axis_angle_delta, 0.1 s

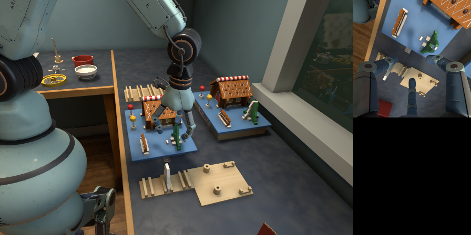R 9 -437 128, -1 6 -100, 38 -92 -5, 68, tips 0 -42 147, 36 21 147, -36 21 146. Base. Camera -493 -479 532, 81 6 -58, 11 -99 5

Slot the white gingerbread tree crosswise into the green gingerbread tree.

position: -5.4 0.7 -0.5; rotation: -0.97 -0.06 -0.24 2.1; gripper: 6.8; thumb: 0.0 -0.1 -0.1; index: 0.1 0.1 0.0; middle: 0.0 0.1 0.0
base: 0.0 0.0 0.0
